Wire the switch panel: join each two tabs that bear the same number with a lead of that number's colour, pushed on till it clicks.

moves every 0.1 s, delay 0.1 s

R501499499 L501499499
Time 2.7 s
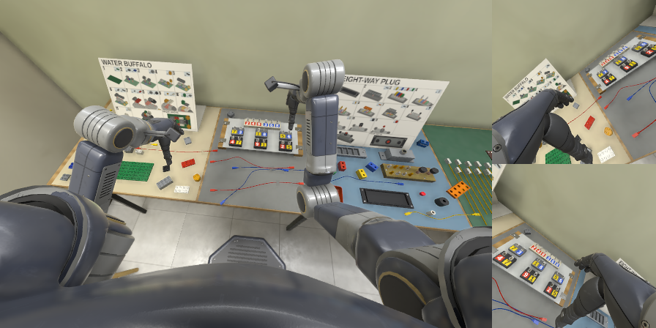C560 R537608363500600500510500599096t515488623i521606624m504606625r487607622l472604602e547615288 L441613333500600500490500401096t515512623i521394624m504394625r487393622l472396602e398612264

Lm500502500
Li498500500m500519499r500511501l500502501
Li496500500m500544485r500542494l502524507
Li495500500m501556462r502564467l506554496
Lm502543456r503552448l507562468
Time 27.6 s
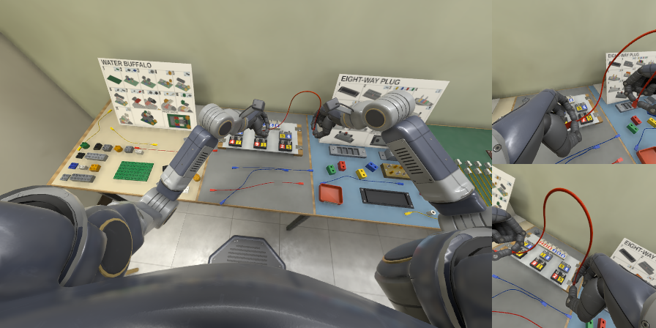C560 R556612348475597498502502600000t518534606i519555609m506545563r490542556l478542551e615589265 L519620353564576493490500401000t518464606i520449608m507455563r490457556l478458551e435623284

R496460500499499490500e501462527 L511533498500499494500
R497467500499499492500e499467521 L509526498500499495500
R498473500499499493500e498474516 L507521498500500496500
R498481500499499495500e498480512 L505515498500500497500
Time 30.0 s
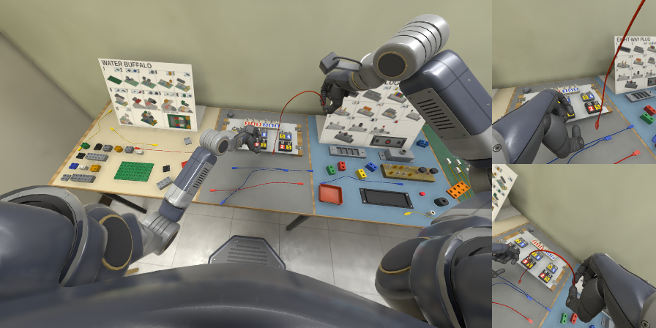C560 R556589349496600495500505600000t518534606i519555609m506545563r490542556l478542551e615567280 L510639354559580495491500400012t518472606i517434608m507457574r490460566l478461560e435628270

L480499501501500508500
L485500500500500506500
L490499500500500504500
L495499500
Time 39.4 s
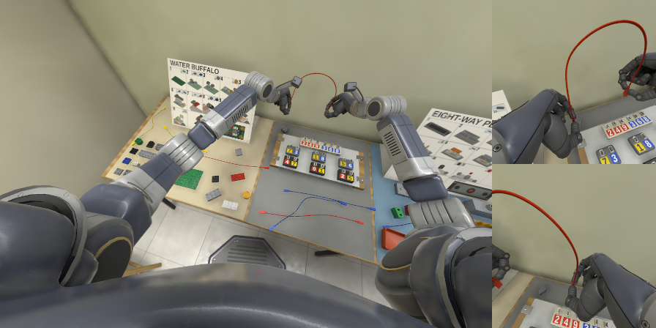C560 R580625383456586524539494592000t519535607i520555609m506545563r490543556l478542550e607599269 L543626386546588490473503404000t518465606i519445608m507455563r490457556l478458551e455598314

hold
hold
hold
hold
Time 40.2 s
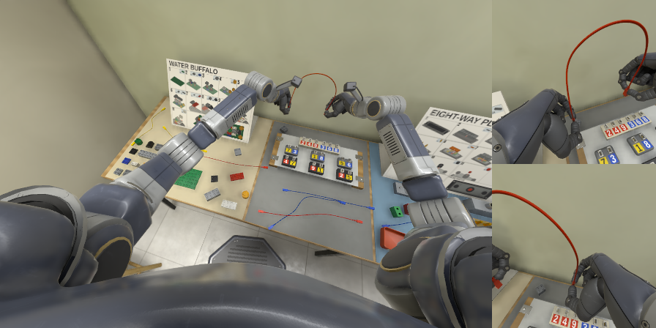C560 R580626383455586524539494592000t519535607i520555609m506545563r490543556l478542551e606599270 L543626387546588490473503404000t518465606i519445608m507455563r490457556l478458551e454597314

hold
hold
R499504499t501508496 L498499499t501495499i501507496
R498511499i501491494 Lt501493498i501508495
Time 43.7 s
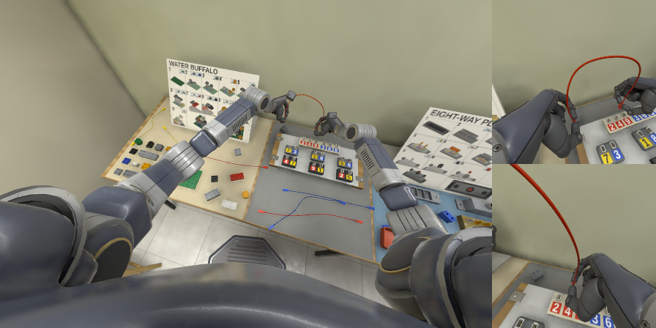C560 R579651383455586524539494592000t519535607i521555608m506545563r490543556l478542551e600607268 L542636387546588490473503404000t518466607i521446608m507455563r490457556l478458551e454601312

R499465499e508489504 L499466499
R498471499e506490504 L499471499
R498479499e504492504 L499479499t501493496i501505497r500499500
R499486499 L499486499t499495497i500503498
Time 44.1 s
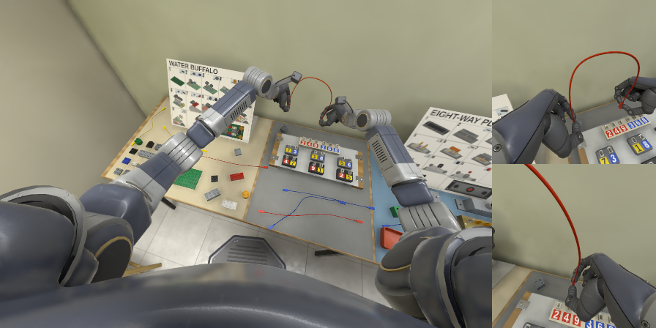C560 R579636383455586524539494592000t519535607i521555608m506545563r490543556l478542550e603603268 L542621387546588490473503404000t520466607i519446608m507455563r490457556l478458551e454597315

R499493500 Lm500500501r500500501l501501501
hold
R498499499 Li501504498m500500502r500501502
hold
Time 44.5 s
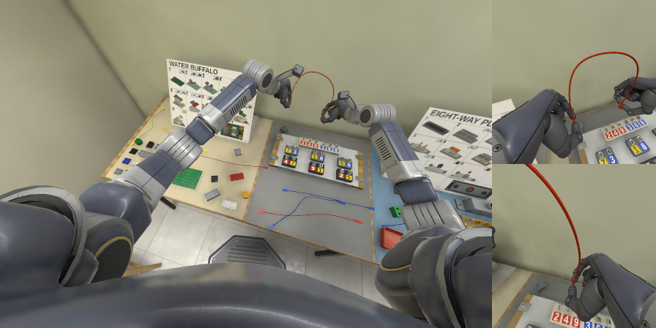C560 R579633383455586524539494592000t519535607i521555608m506545563r490543556l478542550e604602269 L542618387546588490473503404000t519466607i519445608m507455563r490457557l478459551e454595316

hold
hold
hold
hold
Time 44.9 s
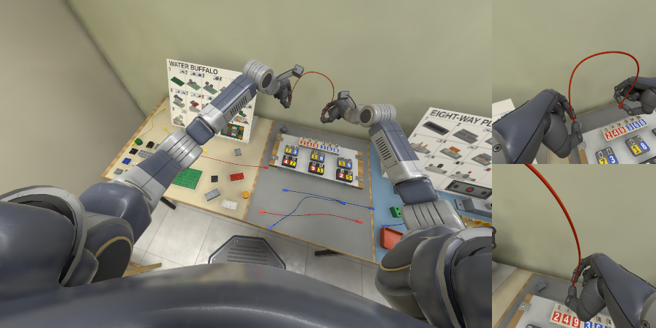C560 R579633383455586524539494592000t519535607i521555608m506545563r490543556l478542550e604602269 L542618387546588490473503404000t519466607i519445608m507455565r490458558l479459552e454595316

hold
R497497498500500499500 L496499498500499499500
R495493496500499498500 L492499496
R492488495500499498500 L488499494500499498500
R489485494499499497500 L485498493
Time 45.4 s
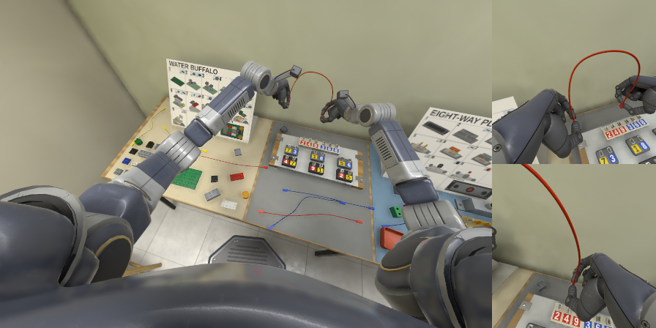C560 R578631382457587524538494592000t519535607i521555608m506545563r490543556l478542550e604601269 L540618386547588490474503403000t519466607i519445608m507455565r490458558l479459552e453597315

R485480492499498496500t502507496i500492495 L480499492499499497500m500500501l500500501e483509495
R482476490499497496500 L476498491499499496500
R480472488499497495500 L471499489499498496500
R477468487498496494500e507483511 L468498487499498496500
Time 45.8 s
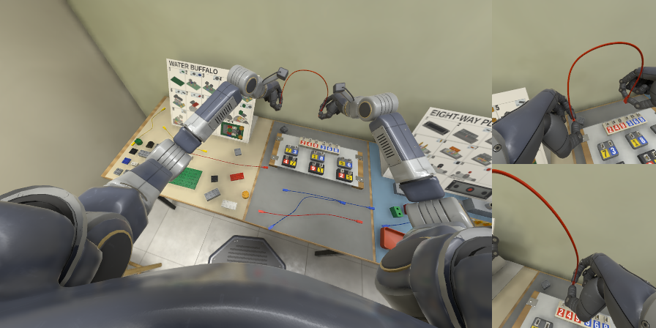C560 R572623379461590521535493594000t520535606i520555608m506545563r490543556l478542550e606599270 L531617383551585490476503403000t519466607i519445609m507455566r490458558l478459553e445601312

R474465486498496493500e507478515 L465498486498498495500
R471463485498496493500e505476518 L464498485498498495500t500495497
R469463485498496493500 L465499485498498495500t500494497i501505497m500500499r500500499l500500499
R468464486498496493500 L467499485498498495500t500493497i501506497m500500498r500499498
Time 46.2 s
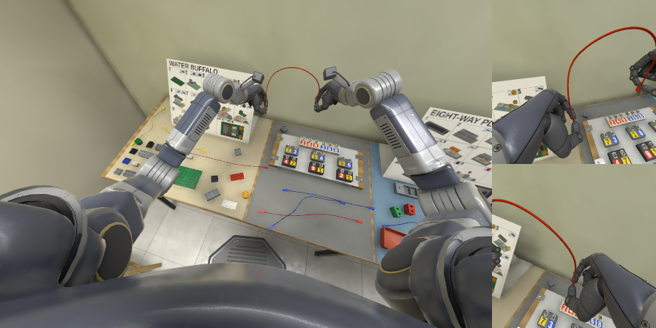C560 R561607373469594517529492596000t520535606i520555608m506545563r490543556l478542550e609591275 L516617377558581491480503402000t519466607i519445609m507455566r490458558l478459553e436610304

R468464486498496493500 L470498486499498495500t500493496i501507496l500499499
R467465486498496494500e493469527 L472499486499498495500t500493497m500500498
R466466487498496494500 L475499485499498495500t500494497i501506497
R465467487498496494500 L477499485498498496500t500496498i501504498
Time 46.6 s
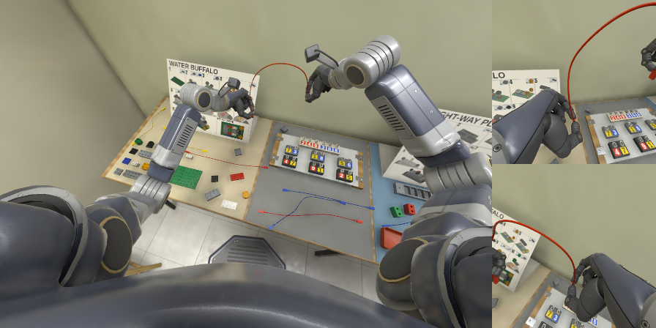C560 R547592367478597512522493597000t520535606i520555608m506545563r490543556l478542550e607579286 L504616372564576491484502401000t519466607i519445609m507455563r490457556l478458551e430617293

R464467487498496494500 L479499486498498496500m500500501r500501501l501501501
R464468488498496494500 L480498487499498496500m500500502
R467470489498497494500e476468525 L482498487499498496500r500501502
R469473489498497495500e476470521 L484499487499499496500
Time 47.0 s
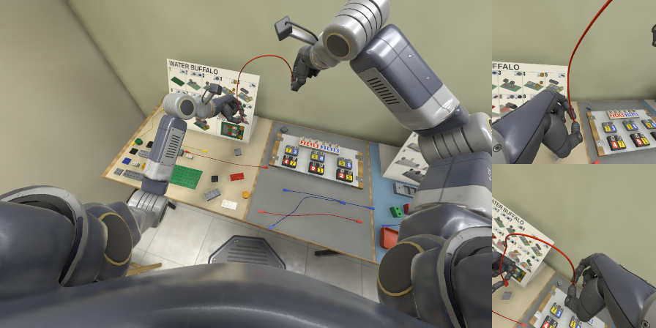C560 R530577362488599508516494599000t520535606i520555608m506545563r490543556l478542550e597562301 L494615365570571492488501401000t519466607i519445609m507455565r490458558l478459552e428622282

R473476490498497496500e477475516 L486499489499499497500e497504487
R477479492499497496500 L489498491499499497500
R482484494499498497500 L491499492499499498500
R486488494499499498500 L493500493499500498500
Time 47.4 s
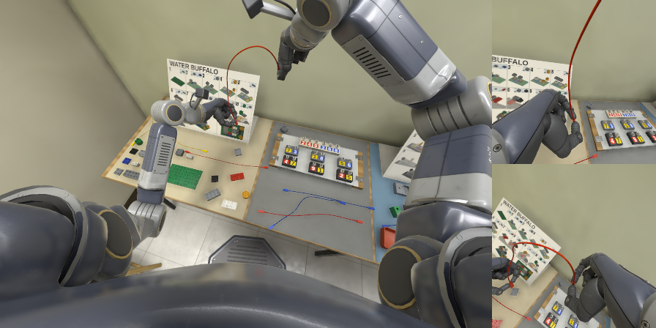C560 R521569359493600506512495599000t520535606i520555608m506545563r490543556l478542550e590554306 L490615362573568493490500401000t519466607i519445609m507455565r490458558l478459552e428624278

R490490495500499498500 L495500495
R494493497 L497500497
R497497498 L498499498500499500500
hold
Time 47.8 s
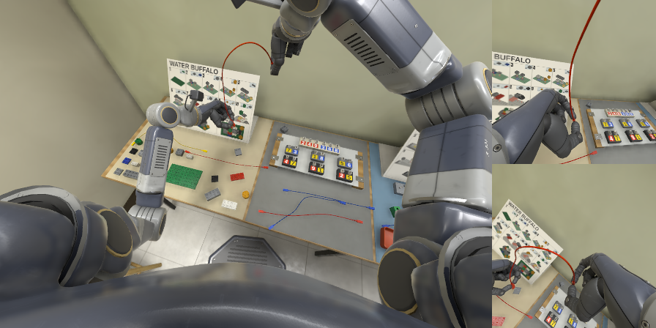C560 R517565357495600505510495599000t520535606i520555608m506545563r490543556l478542550e584550309 L487615360574567492490500401000t519466607i519445609m507455565r490458558l478459552e429625275

hold
hold
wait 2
R501500499 L502499499
hold
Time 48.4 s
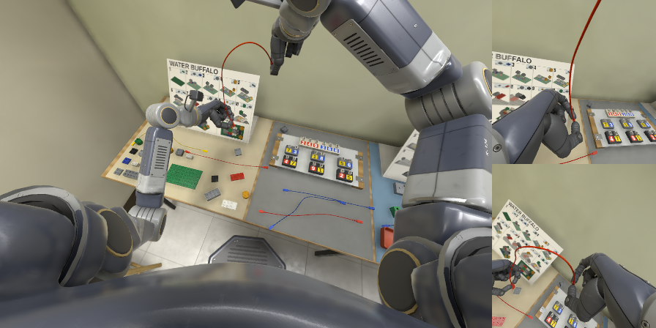C560 R517565357495600505510495599000t520535606i520555608m506545563r490543556l478542550e584550309 L487615360574567493490500400000t519466607i519445609m507455565r490458558l478459552e428625275

hold
hold
Lt500498499i500502499
Lt500499500i500501500
Lt500502500i500498500
